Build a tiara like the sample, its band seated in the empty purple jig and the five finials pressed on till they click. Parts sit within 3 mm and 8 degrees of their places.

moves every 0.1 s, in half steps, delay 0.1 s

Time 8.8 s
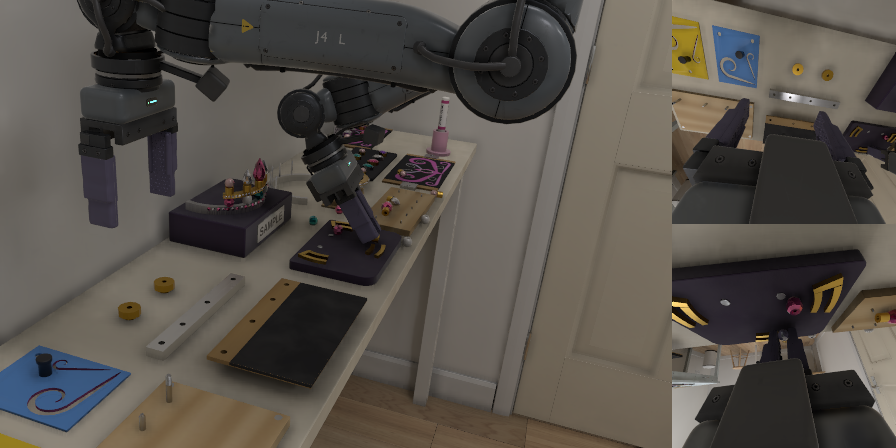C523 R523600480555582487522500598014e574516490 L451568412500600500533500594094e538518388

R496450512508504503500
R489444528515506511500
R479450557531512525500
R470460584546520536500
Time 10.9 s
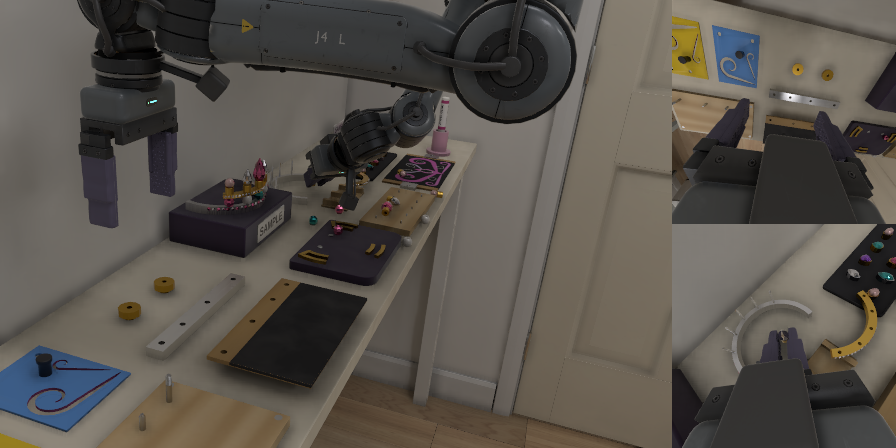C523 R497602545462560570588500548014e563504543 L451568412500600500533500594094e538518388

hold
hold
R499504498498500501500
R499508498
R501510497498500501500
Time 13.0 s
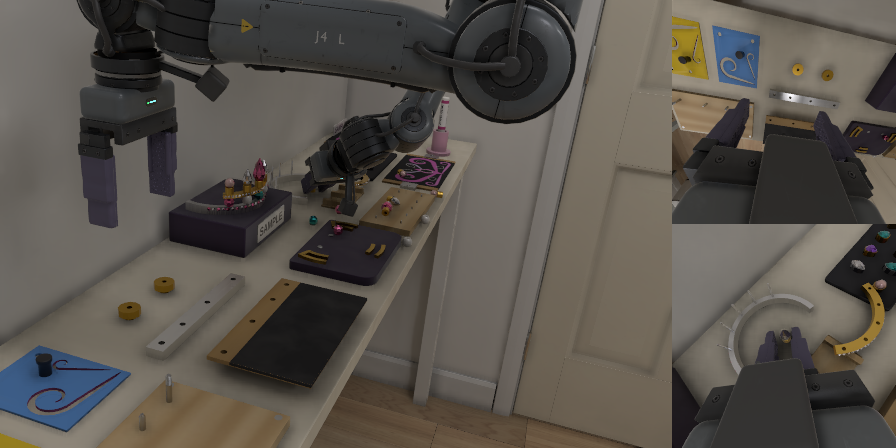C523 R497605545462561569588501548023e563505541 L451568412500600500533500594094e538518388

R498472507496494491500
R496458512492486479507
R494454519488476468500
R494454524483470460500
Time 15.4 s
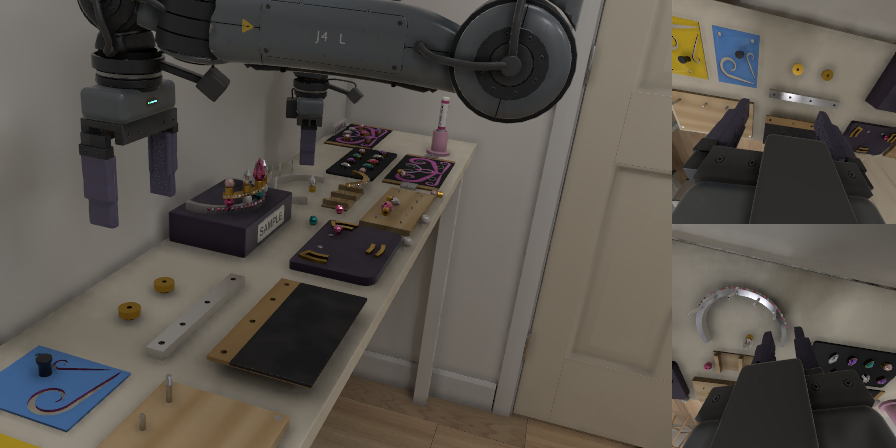C523 R493599562500600500496500600030e559493556 L451568412500600500533500594094e538518388

R502536499
R500524500
R498512501
R498506501
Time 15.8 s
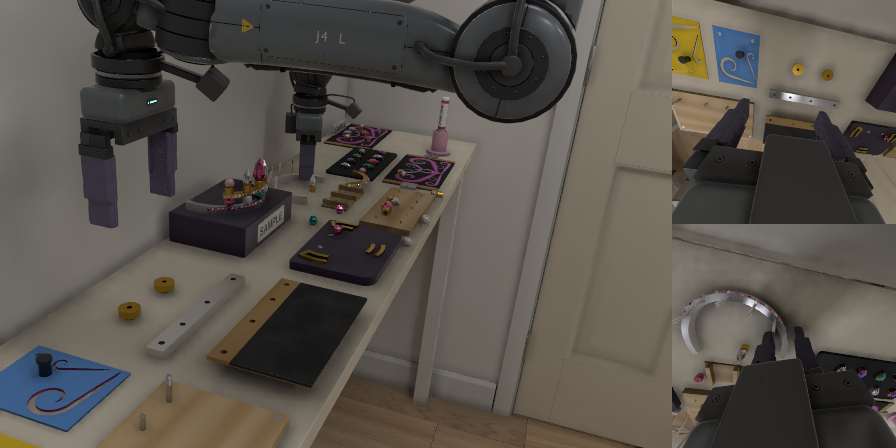C523 R493606562501600500496500600030e555495552 L451568412500600500533500594094e538518388

R500502500
hold
R501500502500500500470
R500500500
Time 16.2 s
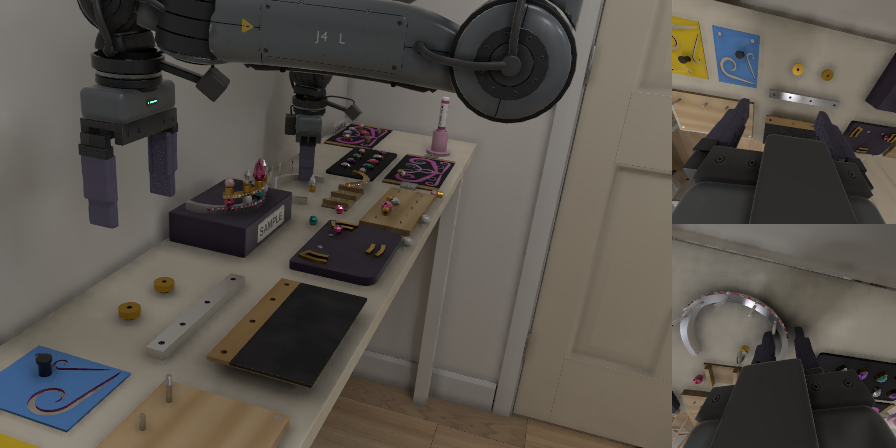C523 R493606562500600500496500600030e555495552 L451568412500600500533500594094e538518388

hold
hold
hold
hold
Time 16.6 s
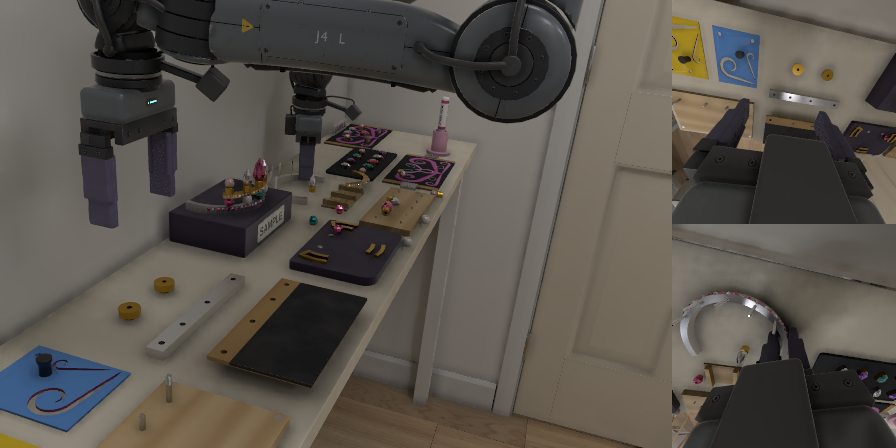C523 R493606561500600500496500600010e555495552 L451568412500600500533500594094e538518388

hold
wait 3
R502494499500498500500
R504486499500492500500
R510470492500476500500
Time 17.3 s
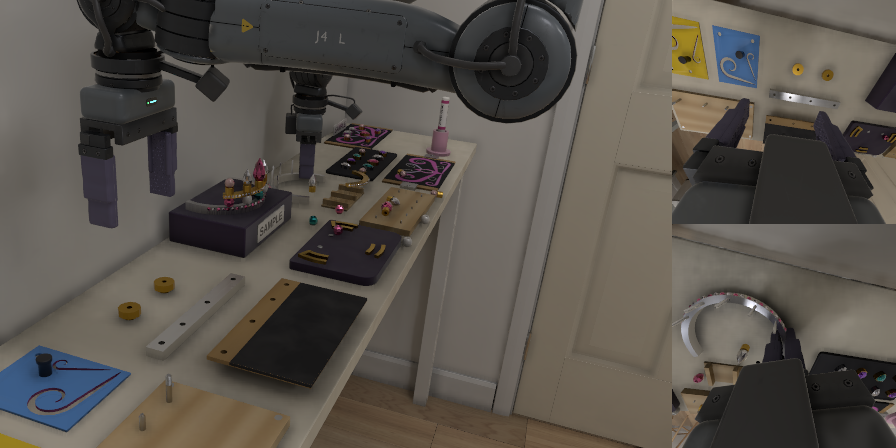C523 R494605561500600500494500600009e556495552 L451568412500600500533500594094e538518388

R520454484500458500500
R528448472500436500500
R532448460500416500500
R533460447500408500500
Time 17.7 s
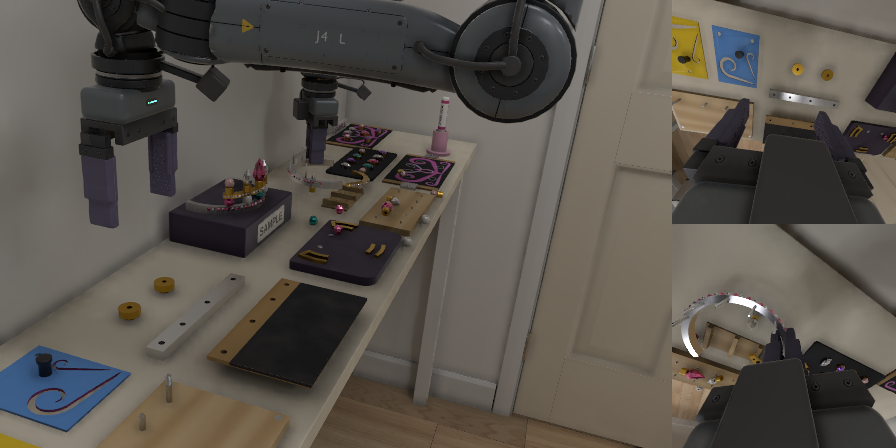C523 R498595557500600501456499590009e563492559 L451568412500600500533500594094e538518388

R532474437499406498500
R529484423499404498500
R523490414498404501500
R520498405498404501500
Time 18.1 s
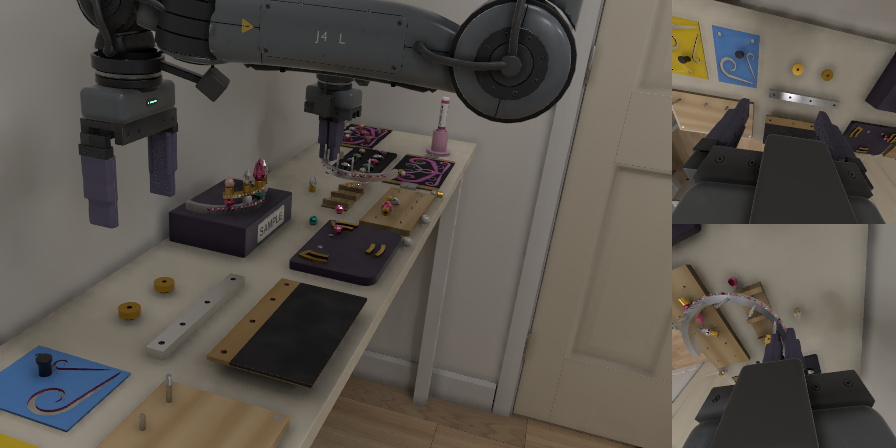C523 R505590542500600501407500537009e568488564 L451568412500600500533500594094e538518388

R515500398499406498500
R510502389499410498500
R506506386500414500500
R506508385500418500500e449518461
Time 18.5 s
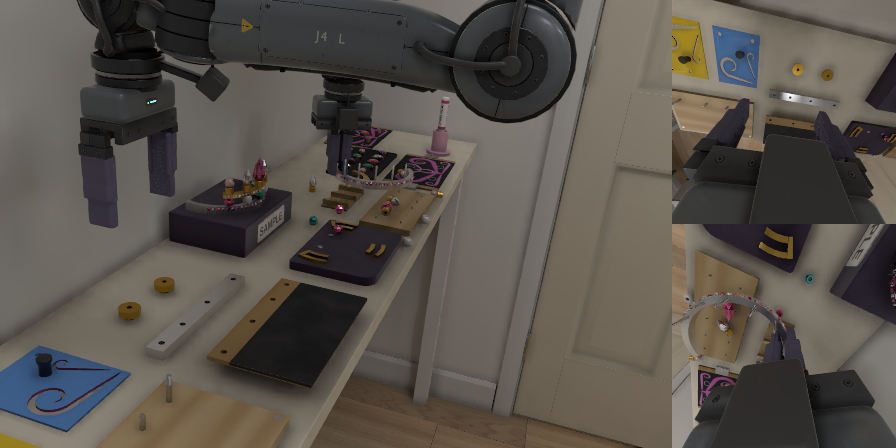C523 R508590519500600500405500468009e564490561 L451568412500600500533500594094e538518388

R503510383500422500500e442518454
R497510386500428500500
R497510386500432500500
R495510384500434500500
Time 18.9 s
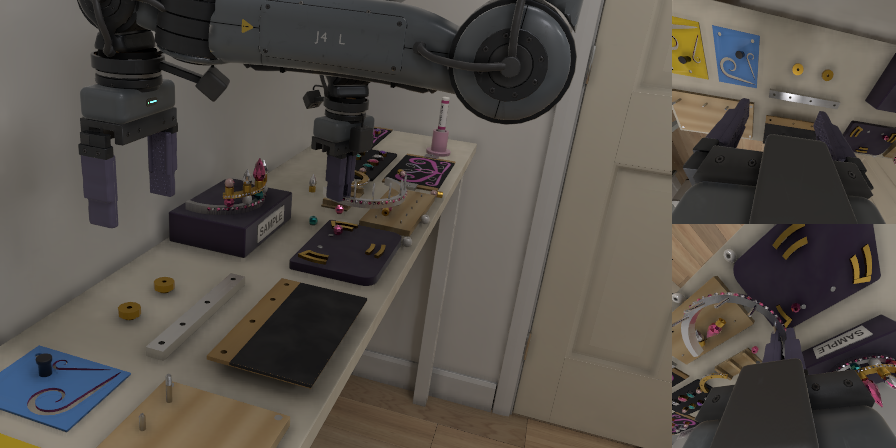C523 R508592493500600500439500421009e552494551 L451568412500600500533500594094e538518388

R494510387500438500500
R495514395499446498500
R494514410499454498500
R495514436500468500500
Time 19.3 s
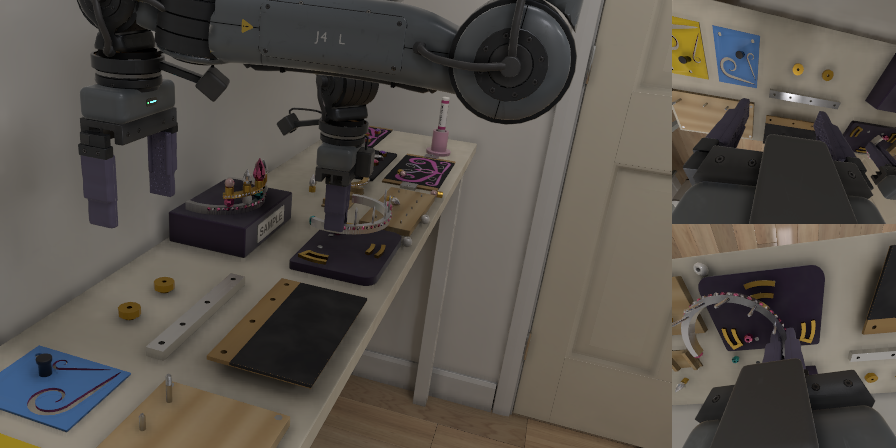C523 R507595469500600500480500402009e540498534 L451568412500600500533500594094e538518388

R497514463500482500500
R501510485500492500500
R500504496
R500502500
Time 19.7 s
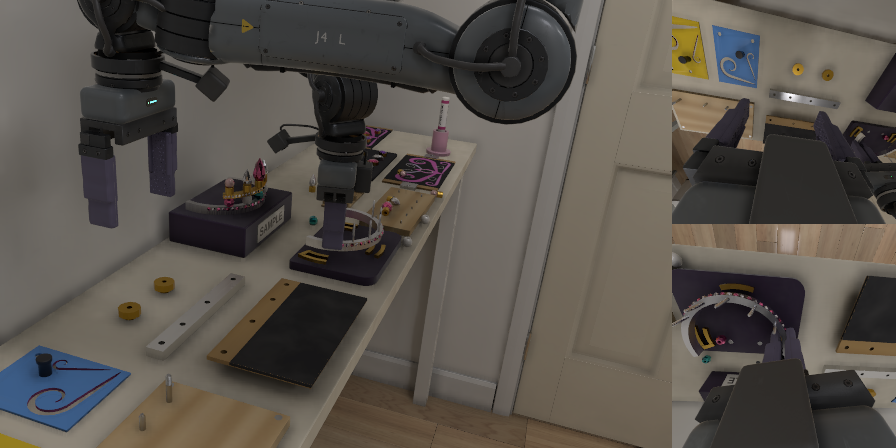C523 R507598462500600501492501400009e536498525 L451568412500600500533500594094e538518388

R500500500500500500500
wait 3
R500502500
R500504500
R500506500
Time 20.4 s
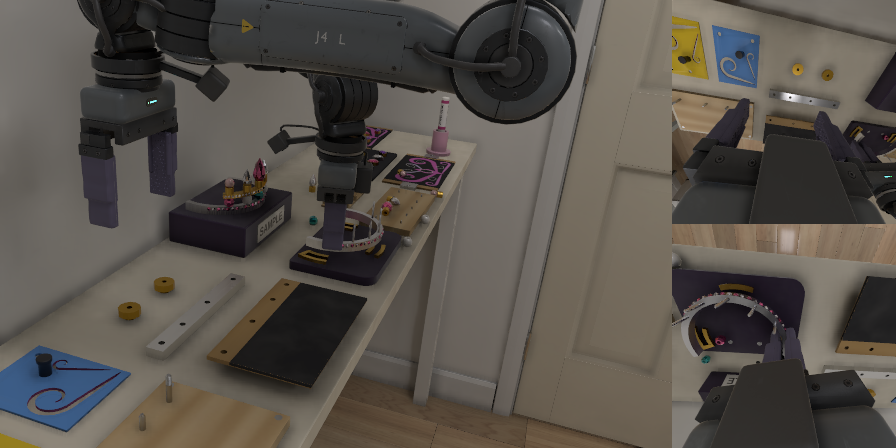C523 R507598462500600500492500400009e536498525 L451568412500600500533500594094e538518388

R499508503
R499508503
R500508500500502500500
R502510499
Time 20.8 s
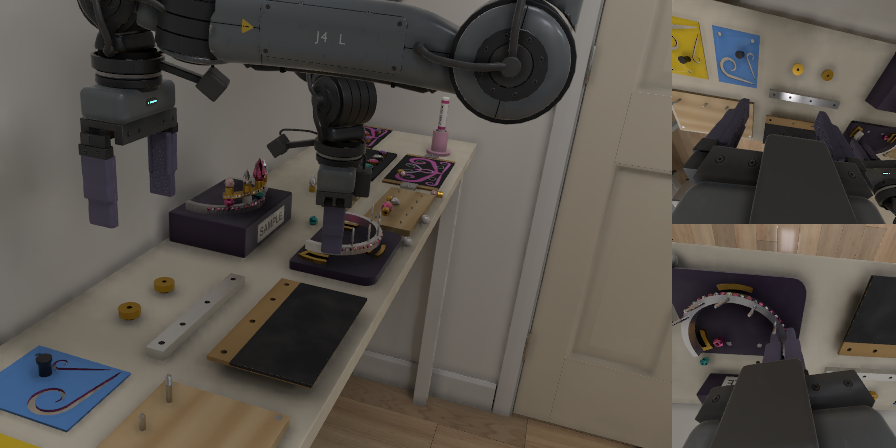C523 R506599462500600500492500400009e536499524 L451568412500600500533500594094e538518388

R500510500
R500508500
R500508500
R500508500
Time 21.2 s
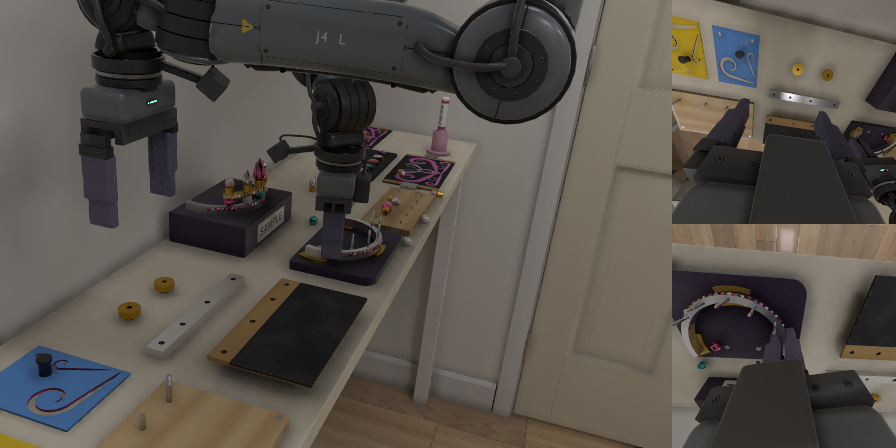C523 R507601462500600500491500400009e536499523 L451568412500600500533500594094e538518388

R500506500
hold
hold
R501500502500500500514
hold
